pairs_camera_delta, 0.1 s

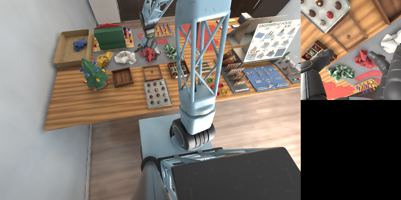R -3 -359 871, 3 34 94, -85 -48 20, 92, tips 0 -58 176, 30 119 162, 0 57 178, -30 125 157. Base. Camera 1655, 0 -43 -90

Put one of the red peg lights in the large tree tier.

position x=+1 y=+0 z=+1 rotation rx=-0.1 ry=+0.0 rz=+0.0 thumb thumb_x=+0 thumb_y=+0 thumb_z=+0 index index_x=+0 index_y=+6 index_z=-6 middle middle_x=+0 middle_y=+0 middle_z=+0 ring ring_x=+0 ring_y=-1 ring_z=+0 | base forward=+25 left=-1 turn_left=-3.0
